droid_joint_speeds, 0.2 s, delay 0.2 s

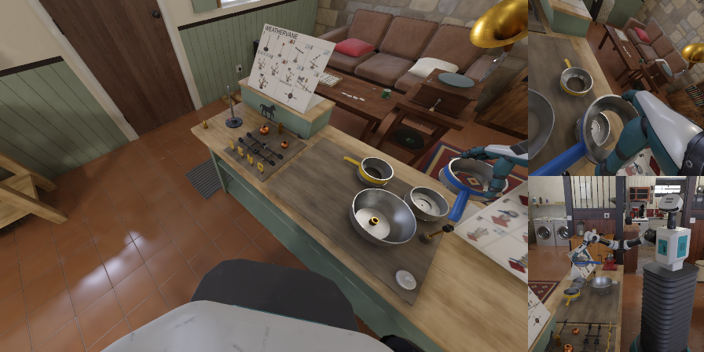R joints 27 60 93 59 -83 3, 490 -537 253, -7 0 -100, 100 -2 -7, 96, tips 15 -23 117, 21 117 117, 4 116 120, -13 111 119, -28 109 99. Torso joints 345. Base. Camera 84 6 677, 59 11 -80, 17 -99 -1

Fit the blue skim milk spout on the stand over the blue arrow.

[-0.01, 0.01, -0.01, 0.01, 0.01, 0.00, 0.00, 0.000, 0.000, 0.000, 0.000, 0.000, 0.000, 0.000, 0.000, 0.000, 0.000, 0.000, 0.000, 0.000, 0.000, 0.000, 0.000, 0.002, -0.003, -0.59]
